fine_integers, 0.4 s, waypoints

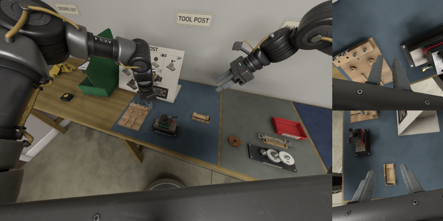R 506 -269 244, 17 55 -82, 96 -30 0, 50. L 536 56 98, 0 0 -100, -88 -47 0, 19. Base. Head -4 51. Camera 126 -6 559, 62 -5 -78, -8 -100 0
50608,-26910,24389,-21715,-16031,-6850,5016,53610,5642,9800,26884,-16183,-36,1950,0,0,0,-757,8971

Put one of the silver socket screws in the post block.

50595,-26931,24391,-21714,-16031,-6850,5016,57346,9350,9743,31089,-4610,-37,1950,-8,0,-4,-767,8966
